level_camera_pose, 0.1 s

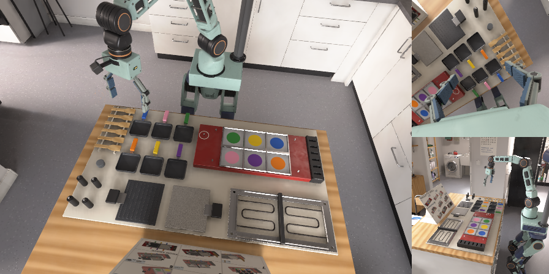R -242 616 570, -6 99 -12, -88 0 47, 125. Base. Camera 892, 3 82 57, 100 -4 0
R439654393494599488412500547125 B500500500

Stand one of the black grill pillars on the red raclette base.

R431663382487598483420500560091
